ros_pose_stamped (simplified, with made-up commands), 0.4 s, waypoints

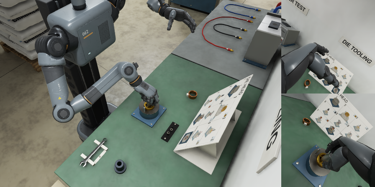R 454 -27 103, 1 -1 -100, 98 20 1, 32, tips 17 23 123, 26 71 125, 6 71 124, -13 40 66. L 467 228 405, 61 -75 -27, -78 -62 -3, 96, tips 17 13 122, 29 -106 123, 6 -107 125, -18 -107 121. Base. Camera 812 -577 918, -39 52 -76, 82 57 -3
right_pose: {position: {x: 0.4540, y: -0.0273, z: 0.1031}, orientation: {x: 0.634, y: 0.774, z: 0.001, w: 0.008}}
right_gripper: {position: 0.0319}
right_thumb: {thumb_x: 0.0166, thumb_y: 0.0228, thumb_z: 0.1232}
right_index: {index_x: 0.0257, index_y: 0.0713, index_z: 0.1246}
right_middle: {middle_x: 0.0056, middle_y: 0.0710, middle_z: 0.1243}
right_ring: {ring_x: -0.0131, ring_y: 0.0400, ring_z: 0.0665}
left_pose: {position: {x: 0.4669, y: 0.2281, z: 0.4047}, orientation: {x: 0.712, y: -0.355, z: 0.551, w: 0.251}}
left_gripper: {position: 0.0960}
left_thumb: {thumb_x: 0.0169, thumb_y: 0.0126, thumb_z: 0.1220}
left_index: {index_x: 0.0291, index_y: -0.1060, index_z: 0.1235}
left_middle: {middle_x: 0.0056, middle_y: -0.1069, middle_z: 0.1246}
left_ring: {ring_x: -0.0180, ring_y: -0.1070, ring_z: 0.1210}
base: {forward: 0.0000, left: 0.0000, turn_left: 0.000}

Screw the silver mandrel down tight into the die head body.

right_pose: {position: {x: 0.4537, y: -0.0305, z: 0.1035}, orientation: {x: 0.241, y: 0.970, z: 0.000, w: 0.010}}
right_gripper: {position: 0.0323}
right_thumb: {thumb_x: 0.0167, thumb_y: 0.0233, thumb_z: 0.1232}
right_index: {index_x: 0.0257, index_y: 0.0719, index_z: 0.1244}
right_middle: {middle_x: 0.0056, middle_y: 0.0710, middle_z: 0.1244}
right_ring: {ring_x: -0.0133, ring_y: 0.0406, ring_z: 0.0657}
left_pose: {position: {x: 0.4673, y: 0.2288, z: 0.4045}, orientation: {x: 0.713, y: -0.355, z: 0.551, w: 0.251}}
base: {forward: -0.0001, left: 0.0000, turn_left: 0.000}
